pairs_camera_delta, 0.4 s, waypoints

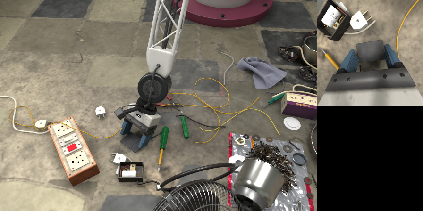R -79 103 865, -37 87 34, -77 -49 42, 69. Camera 746, -1 -65 -76

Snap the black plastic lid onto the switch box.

position x=-1 y=-18 z=-25 rotation rx=-0.1 ry=-1.2 rz=-1.3 grip=-6
